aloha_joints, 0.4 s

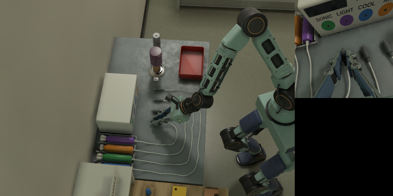R joints -117 -38 -119 129 -118 39 -69, 560 -145 35, 62 -27 -74, -40 -92 1, 13. Torso joints 284. Camera 736 630 1612, -9 -49 -87, -96 29 -6
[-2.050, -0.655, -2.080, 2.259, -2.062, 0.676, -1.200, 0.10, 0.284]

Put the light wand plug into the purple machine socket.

[-2.032, -0.625, -2.126, 2.125, -1.909, 0.557, -1.410, 0.00, 0.284]
